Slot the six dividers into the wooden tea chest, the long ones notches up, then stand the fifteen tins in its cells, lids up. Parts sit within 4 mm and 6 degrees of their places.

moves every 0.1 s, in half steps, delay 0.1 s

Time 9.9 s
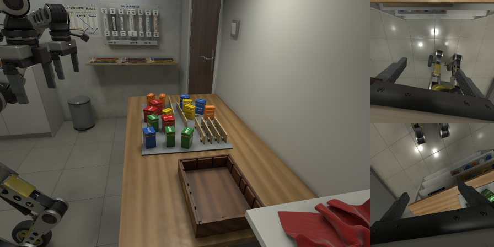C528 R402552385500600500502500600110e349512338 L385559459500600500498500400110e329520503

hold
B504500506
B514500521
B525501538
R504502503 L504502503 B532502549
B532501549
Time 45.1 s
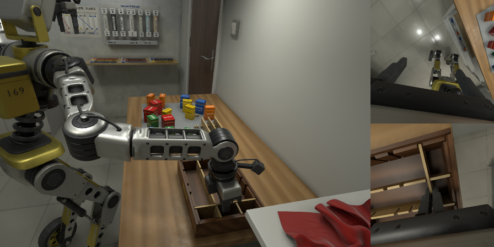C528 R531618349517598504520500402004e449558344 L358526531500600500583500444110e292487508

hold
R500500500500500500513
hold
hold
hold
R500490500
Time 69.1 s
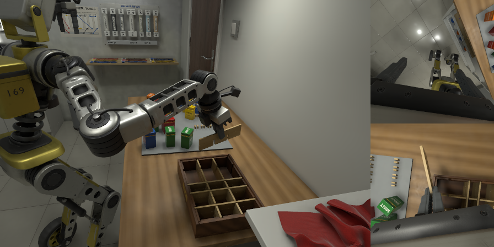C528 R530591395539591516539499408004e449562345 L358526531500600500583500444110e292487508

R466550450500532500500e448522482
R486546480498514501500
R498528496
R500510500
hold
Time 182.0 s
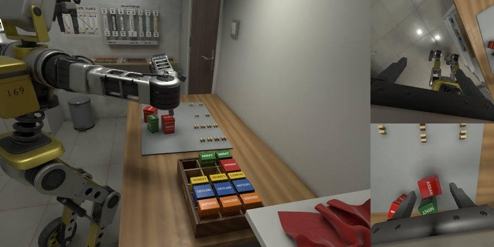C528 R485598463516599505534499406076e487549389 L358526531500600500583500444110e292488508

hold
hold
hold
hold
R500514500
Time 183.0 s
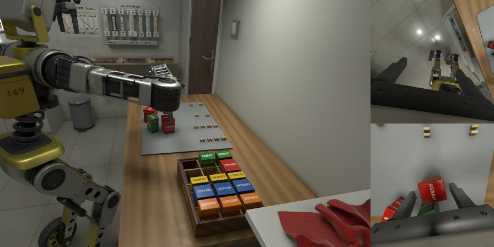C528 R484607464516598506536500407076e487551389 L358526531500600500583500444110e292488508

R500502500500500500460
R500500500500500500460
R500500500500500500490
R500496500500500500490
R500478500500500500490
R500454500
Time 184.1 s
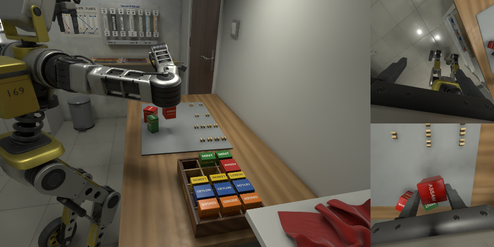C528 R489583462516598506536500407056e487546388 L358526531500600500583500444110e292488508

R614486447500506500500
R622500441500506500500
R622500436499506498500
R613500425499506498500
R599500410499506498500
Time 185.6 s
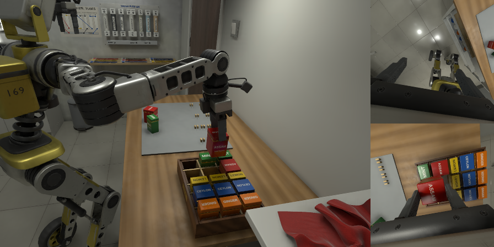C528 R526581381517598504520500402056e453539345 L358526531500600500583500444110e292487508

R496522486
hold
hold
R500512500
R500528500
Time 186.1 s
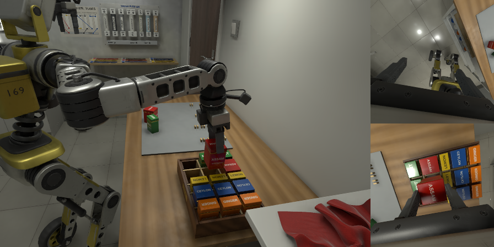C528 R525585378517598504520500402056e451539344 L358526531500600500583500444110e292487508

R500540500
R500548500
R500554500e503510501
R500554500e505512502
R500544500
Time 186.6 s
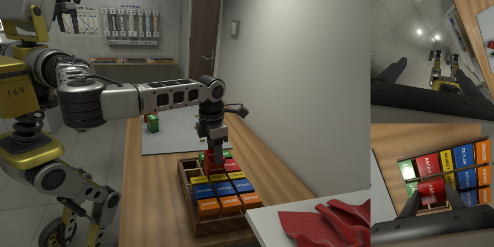C528 R525598378517598504520500402056e451541344 L358526531500600500583500444110e292488508

R500530500
R498516501
hold
hold
hold
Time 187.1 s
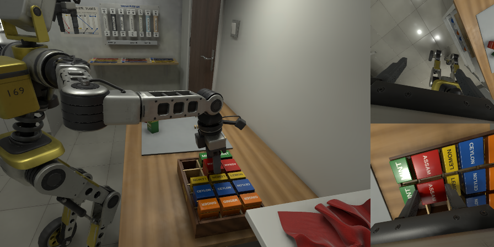C528 R525604378517598504520500402056e451541344 L358526531500600500583500444110e292488508

R500500500500500500511
hold
hold
hold
R500490500
R500474500
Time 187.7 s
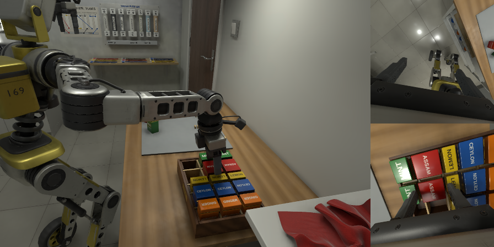C528 R525604378517598504520500402067e451541344 L358526531500600500583500444110e292488508

R491462519499488503500
R479458554499470503500
R469468585499454503500e515502508
R462486599498446505500e527506516
R461498602496442506500e537508522
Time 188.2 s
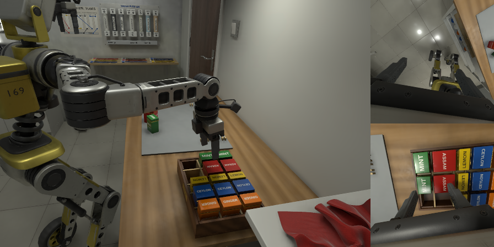C528 R520595391514599507544500410067e455541346 L358526531500600500583500444110e292488508

R460500603498440505500
R457500602497440504500
R454500599497442504500
R449500594495442504500
R445500590495442504500
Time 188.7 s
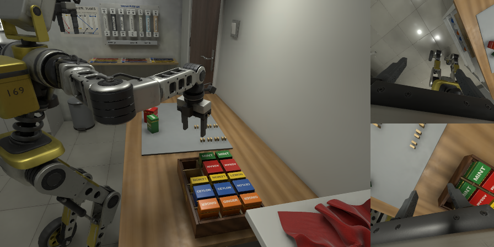C528 R508595419506599508585500447067e466542355 L358526531500600500583500444110e292487508

R439500588496442502500
R433500584496442502500
R430500581496442502500
R428502578496442500500
R425500575496442500500
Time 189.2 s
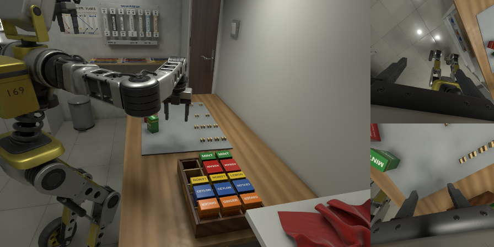C528 R490595442500600505600500500067e478543370 L358526531500600500583500444110e292487508

R421500572494442501500
R421504572496444500500
R425508570497444499500e534506592
R439516555497456499500
R462526533497474499500
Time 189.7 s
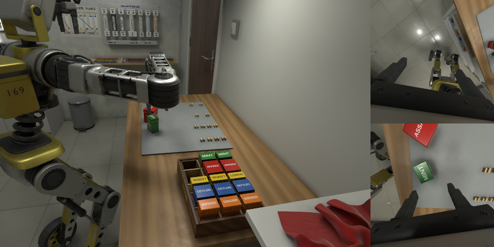C528 R469596461500600501586500551067e488546392 L358526531500600500583500444110e291487508

R483526515500488500500
R495514504
hold
hold
R502516499500500500490
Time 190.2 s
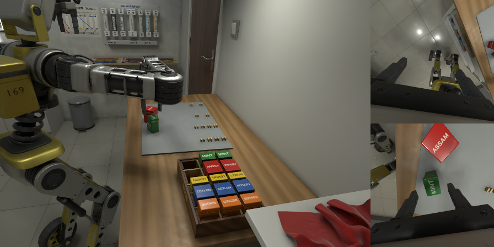C528 R466600464500600500581500558067e488548395 L358526531500600500583500444110e291487508

R502534499
R502540499
R500536500
R499524498
R500510500500502500460
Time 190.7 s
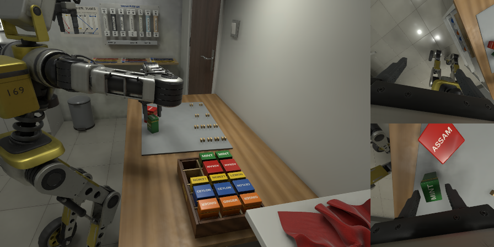C528 R466608464500600500581500558057e488550395 L358526531500600500583500444110e291487508

R500502500500502500460
R500502500500500500490
R500502500500500500490
R500498500500500500490
R500480500
R500454500
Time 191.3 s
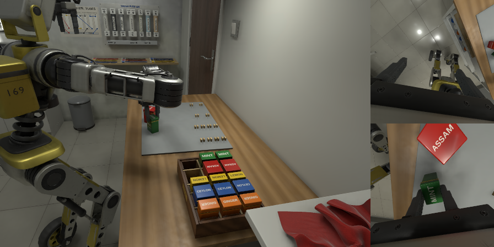C528 R466608464500600500582500557037e488550395 L358526531500600500583500444110e291487508

R500416500
R505388496501498502500
R517394470504486505500
R533418438509472509500
R547454407513458514500
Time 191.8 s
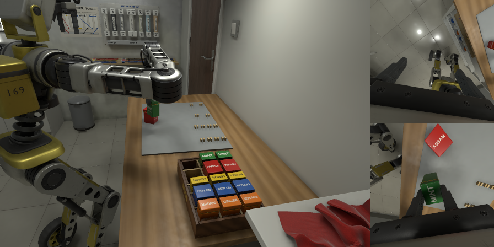C528 R470583457497600504575500566037e486544386 L358526531500600500583500444110e291487508

R557484390514450516500
R560500382511448515500e429498381
R561500381507446510500e434504411
R563500380502446504500e444504436
R566500376497446499500e452504450
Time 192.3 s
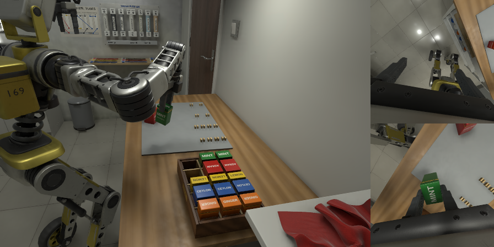C528 R486581426482598508536499593037e468543357 L358526531500600500583500444110e292488508

R569502377495444489500e452490458
R569504379496446482500e445468457
R570508381498448477500
R566512390498450477500
R546526423499464483500
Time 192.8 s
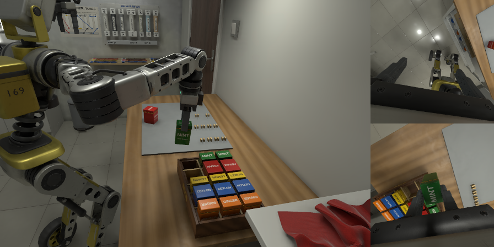C528 R503582396494600501493499600037e456539347 L358526531500600500583500444110e292488508

R526534461498482492500
R512522488498492496500
R504508498
hold
hold
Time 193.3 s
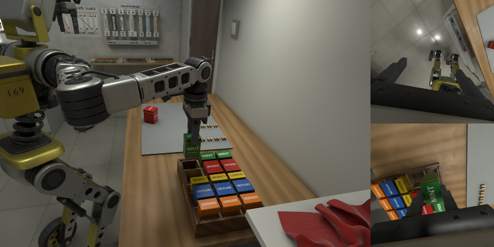C528 R508587389500600500480500598037e451539344 L358526531500600500583500444110e292488508

R500514500
R500532500
R500548500e496508497
R501556502e499510498
R501558502
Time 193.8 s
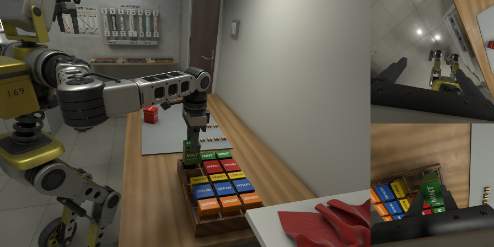C528 R508595389500600500480500598037e451539344 L358526531500600500583500444110e292488508

R500558500
R499550498
R500538500
R500520500
R500506500
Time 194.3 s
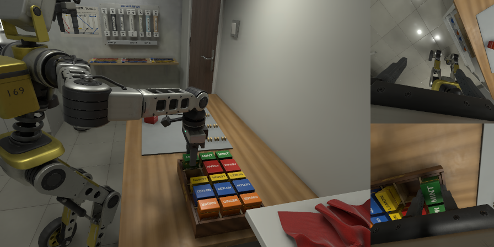C528 R508608389500600500480500598037e452540345 L358526531500600500583500444110e292487508

hold
hold
R500502500500500500511
hold
hold
hold
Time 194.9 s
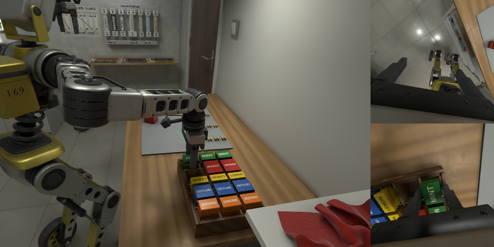C528 R508609389500600500480500598048e452540345 L358526531500600500583500444110e292487508

R500488500500500500521
R500470500
R493450514501502502500e500504500
R482434537500506504500
R469440570499512507500
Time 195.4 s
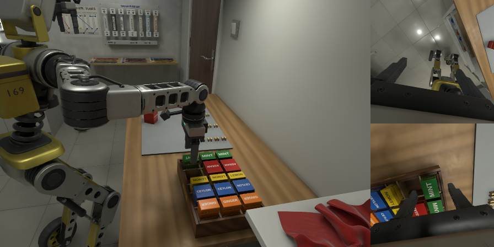C528 R506599392499600500482499598069e452540345 L358526531500600500583500444110e292487508

R453470597498516510500
R445494614497518512500
R442500617500518513500
R443500619500518513500
R443500619501518513500
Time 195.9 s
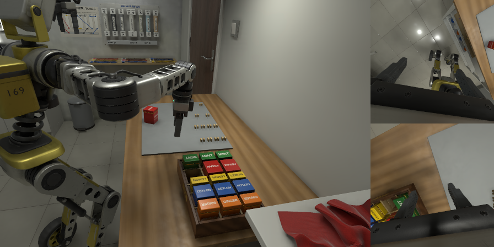C528 R492595422488599499498500600069e468541357 L358526531500600500583500444110e292487508

R441500620501518513500
R442500617501520513500
R443500619501520513500
R443500619503520512500
R444498621503518512500e543512601
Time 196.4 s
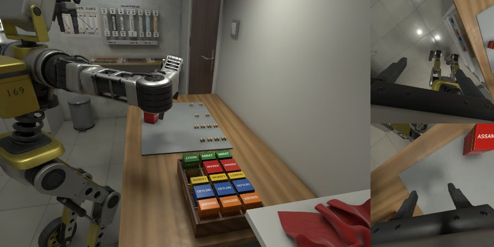C528 R476595454477597503515501599069e484546380 L358526531500600500583500444110e292487508

R444498621503518512500e535504607
R445502618505520511500e523510602
R447508613505518511500e514516597
R456514591504514509500e506514583
R473524557503510505500e501510550
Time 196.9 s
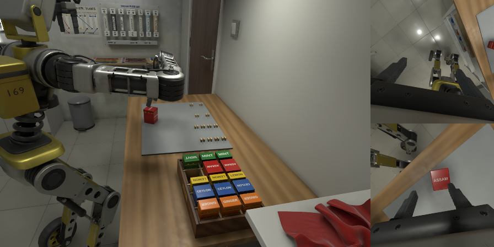C528 R461596484468594509530501595069e490549408 L358526531500600500583500444110e291487508

R490524527e499510522
R500512509
hold
hold
hold
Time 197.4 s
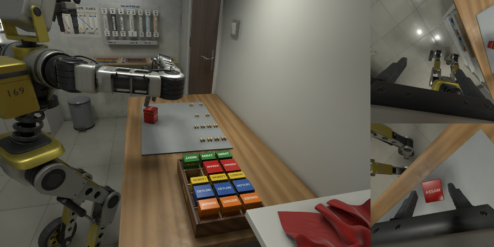C528 R460599488468594511533500595069e490550411 L358526531500600500583500444110e292488508

hold
R500516500
R499530498
R501534497
R502530499
R500520500
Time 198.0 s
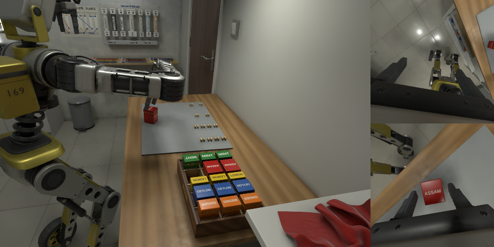C528 R460604487468594511533500595069e489552410 L358526531500600500583500444110e292488508

R500508500500500500460
R500502500500500500460
R500502500500500500460
R500502500500500500490
R500498500500500500490
R500482500500500500490
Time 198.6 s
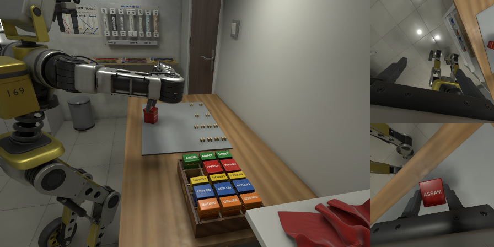C528 R460607487468594511533500595049e489553410 L358526531500600500583500444110e292488508

R500456500
R500418500
R503392496500502500500
R517392475500508500500
R536412450500514500500
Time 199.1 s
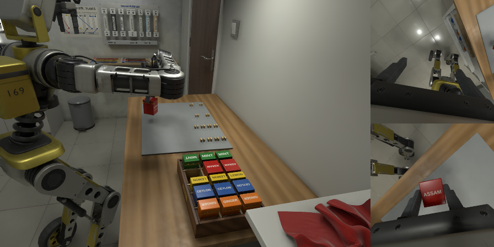C528 R460591487468594511533500594049e490548410 L358526531500600500583500444110e292488508

R557450423500522500500
R570484403498528501500
R575500392499532503500
R575500392500532500500
R573500391500532500500
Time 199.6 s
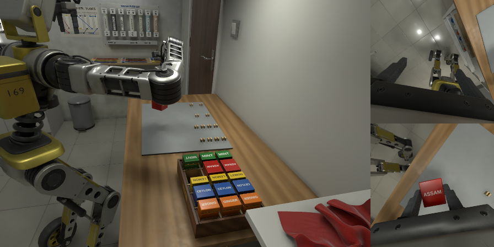C528 R478579463471594519556500583049e483544379 L358526531500600500583500444110e292488508

R567500389500530500500
R563500384499530498500
R558500383497532499500e439498421
R552500381498532501500e436504428
R547500379500532500500e433502436
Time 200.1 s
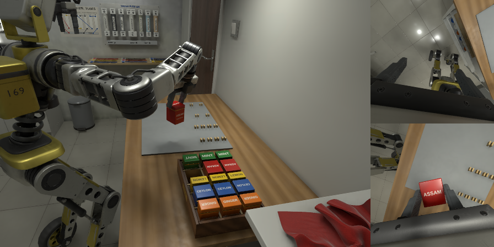C528 R495579432478594527578500563049e467543356 L358526531500600500583500444110e292488508

R541500375500532500500e435500446
R536500373498532501500
R531500373498530501500
R529500374497530499500
R528506376497530499500
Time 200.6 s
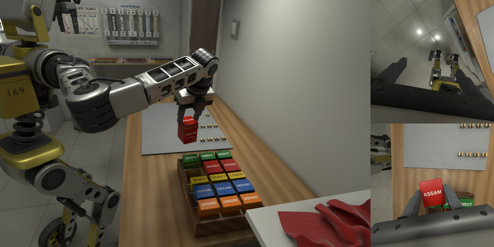C528 R505579397487594532593500538049e450542343 L358526531500600500583500444110e292487508

R524514387500528500500e463506482
R517526424500520500500e480512490
R510532460
R505522487497502499500
hold
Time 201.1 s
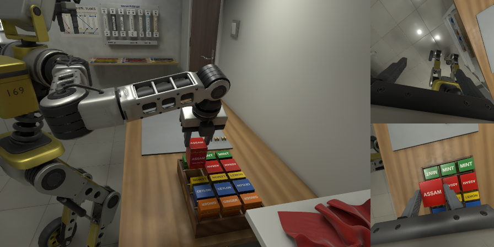C528 R510584376493594534598500521049e445544341 L358526531500600500583500444110e291487508

hold
hold
R501512502
R500526500
R500540500
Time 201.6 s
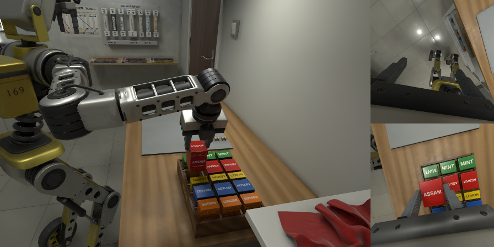C528 R510587376493594533598500520049e445544341 L358526531500600500583500444110e291487508

R500548500
R498554501
R500552500
R500542500
R500532500e503514501
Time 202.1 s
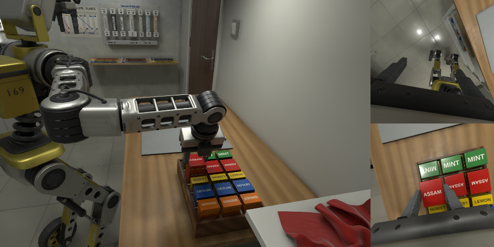C528 R510599376493594533598500520049e444546341 L358526531500600500583500444110e291487508

R499518498
hold
hold
hold
R500500500500500500511
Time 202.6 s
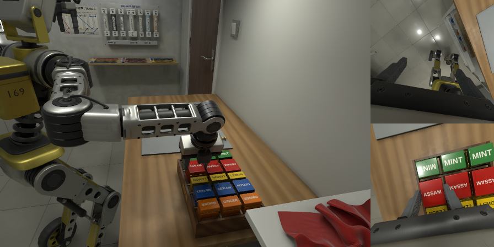C528 R510603376493594533598500520049e444548341 L358526531500600500583500444110e292488508

hold
hold
hold
R500496500500500500540
R500478500500500500540
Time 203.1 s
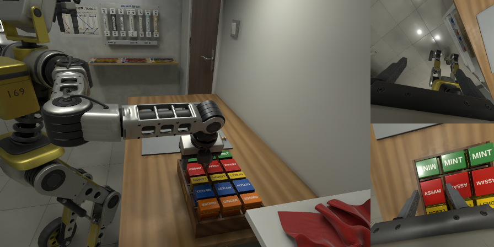C528 R510603376493594533598500520090e444548341 L358526531500600500583500444110e292488508

R498454501500500500521
R495418503
R489390505e497480499
R468392513e485484496
R449414519e473488490
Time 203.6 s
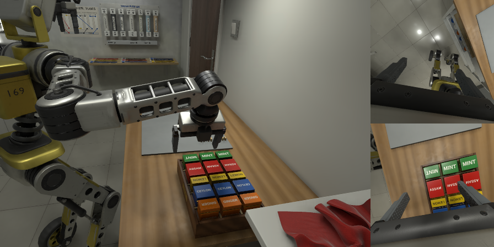C528 R507581377493594533598500520110e442543340 L358526531500600500583500444110e291487508

R449464519501500502500
R465508514
R484518508
R495508503
hold
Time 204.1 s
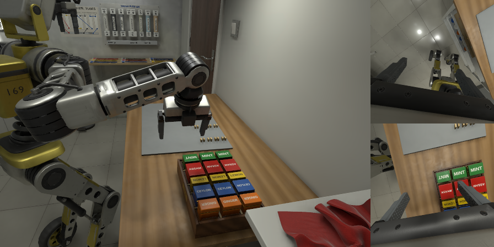C528 R499578380493594533598500520110e437543338 L358526531500600500583500444110e291487508

hold
hold
hold
hold
hold
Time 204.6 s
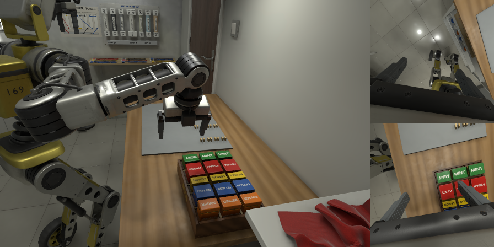C528 R499578380493594533598500520110e437543338 L358526531500600500583500444110e291487508

hold
hold
hold
hold
hold
